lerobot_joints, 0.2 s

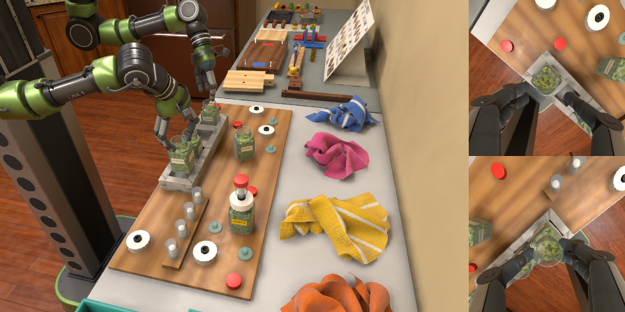R joints -21 -11 115 21 -70 147, 412 -52 155, 0 0 -100, -60 -80 0, 36, tips 0 -26 145, 12 27 147, -12 27 147. L joints 10 -15 119 34 -83 122, 403 215 159, 0 0 -100, 64 -77 0, 54, tips 0 36 146, 12 -35 146, -12 -35 146. Torso joints 825. Base. Camera 740 -679 650, -21 75 -63, 97 25 -3
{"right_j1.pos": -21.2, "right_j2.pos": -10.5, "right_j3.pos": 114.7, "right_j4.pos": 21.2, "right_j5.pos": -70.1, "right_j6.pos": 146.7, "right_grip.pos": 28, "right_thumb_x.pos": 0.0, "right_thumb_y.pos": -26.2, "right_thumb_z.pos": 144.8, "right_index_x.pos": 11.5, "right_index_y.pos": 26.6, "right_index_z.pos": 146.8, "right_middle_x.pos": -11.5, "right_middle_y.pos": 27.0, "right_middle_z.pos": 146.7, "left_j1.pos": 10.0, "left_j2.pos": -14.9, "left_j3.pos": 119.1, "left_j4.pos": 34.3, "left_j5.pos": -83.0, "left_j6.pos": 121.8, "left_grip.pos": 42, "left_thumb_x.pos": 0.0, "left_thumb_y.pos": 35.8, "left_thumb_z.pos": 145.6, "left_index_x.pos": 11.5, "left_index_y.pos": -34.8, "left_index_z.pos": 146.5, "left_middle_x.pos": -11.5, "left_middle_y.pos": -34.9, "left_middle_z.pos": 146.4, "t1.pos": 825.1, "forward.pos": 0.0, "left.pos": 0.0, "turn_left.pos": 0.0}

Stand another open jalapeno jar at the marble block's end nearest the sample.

{"right_j1.pos": -22.2, "right_j2.pos": -11.7, "right_j3.pos": 115.1, "right_j4.pos": 19.1, "right_j5.pos": -68.6, "right_j6.pos": 149.2, "right_grip.pos": 17, "right_thumb_x.pos": 0.0, "right_thumb_y.pos": -11.4, "right_thumb_z.pos": 140.0, "right_index_x.pos": 11.5, "right_index_y.pos": 13.6, "right_index_z.pos": 143.5, "right_middle_x.pos": -11.5, "right_middle_y.pos": 14.0, "right_middle_z.pos": 143.5, "left_j1.pos": 9.9, "left_j2.pos": -14.8, "left_j3.pos": 119.0, "left_j4.pos": 34.3, "left_j5.pos": -83.0, "left_j6.pos": 121.7, "left_grip.pos": 43, "left_thumb_x.pos": 0.0, "left_thumb_y.pos": 36.3, "left_thumb_z.pos": 144.9, "left_index_x.pos": 11.5, "left_index_y.pos": -35.1, "left_index_z.pos": 146.4, "left_middle_x.pos": -11.5, "left_middle_y.pos": -35.2, "left_middle_z.pos": 146.4, "t1.pos": 825.2, "forward.pos": 0.0, "left.pos": 0.0, "turn_left.pos": 0.0}
